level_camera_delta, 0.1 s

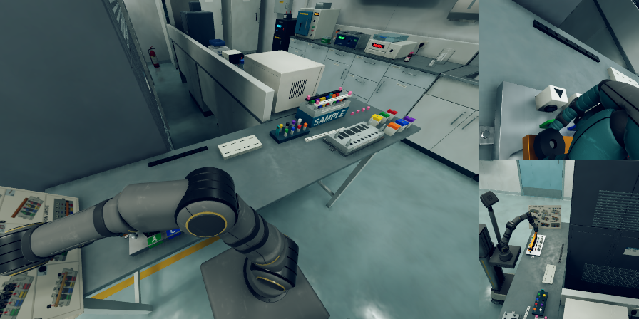R -349 480 187, -3 100 0, 20 0 98, 12, tips 4 22 103, 15 54 105, 5 38 53. Base. Camera 585, 0 72 70, 100 0 0

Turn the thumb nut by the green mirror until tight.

R500500499499497500488t518528489i502475489m500500501 B500500500
